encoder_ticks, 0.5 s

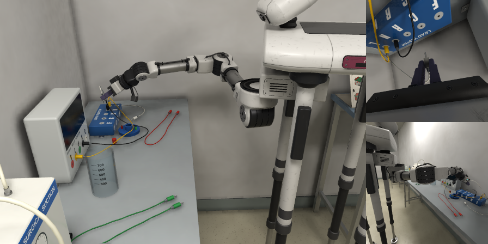R joints 68 103 -89 100 65 -45 -127, 913 -146 156, 82 1 -57, 4 100 7, 12. Torso joints 570. Base. Camera 253 1060 688, 21 -87 -45, -97 -23 -2
2816,3214,1041,3182,2788,1538,600,12,570,0,0,2048

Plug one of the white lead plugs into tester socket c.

2843,3161,981,3169,2848,1722,359,0,570,0,0,2048
